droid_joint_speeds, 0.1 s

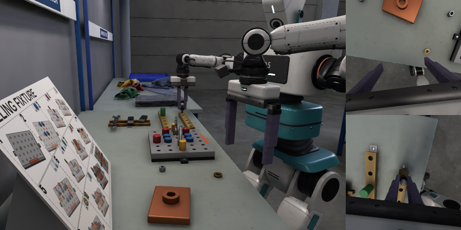R joints 95 117 -90 125 -89 95 -65, 226 -508 56, 0 0 -100, -95 31 0, 21. L joints 128 50 -124 103 -67 82 -136, 451 271 128, 0 0 -100, 0 -100 0, 128. Torso joints 335. Base. Camera 895 758 372, -42 -87 -25, -90 43 2

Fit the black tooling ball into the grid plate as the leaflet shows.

[-0.11, -0.23, 0.66, 0.08, 0.40, 0.42, 0.35, 1.00, -0.04, 0.01, -0.02, 0.03, -0.04, -0.06, 0.02, 0.00, 0.027, 0.000, 0.000, 0.00]
